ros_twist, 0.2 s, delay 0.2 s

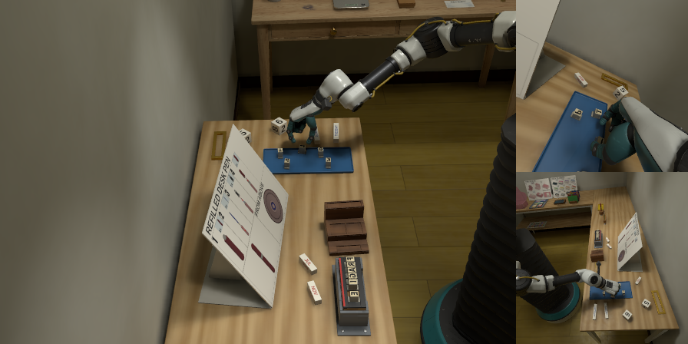R 360 -668 72, 13 11 -99, 63 -78 0, 20, tips 15 23 124, 16 71 125, 6 43 74, -10 40 66, -22 39 59. Base. Camera 1350 467 1237, -44 -62 -65, -79 62 -5

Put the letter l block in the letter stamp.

twist: {linear: {x: -0.012, y: -0.009, z: -0.008}, angular: {x: 0.00, y: 0.00, z: 0.00}}
gripper: {position: 0.020}
thumb: {thumb_x: 0.000, thumb_y: 0.000, thumb_z: 0.000}
index: {index_x: 0.000, index_y: 0.000, index_z: 0.000}
middle: {middle_x: 0.000, middle_y: 0.000, middle_z: 0.000}
ring: {ring_x: 0.000, ring_y: 0.000, ring_z: 0.000}
little: {little_x: 0.000, little_y: 0.000, little_z: 0.000}
cmd_vel: {linear: {x: 0.000, y: 0.000}, angular: {z: 0.00}}
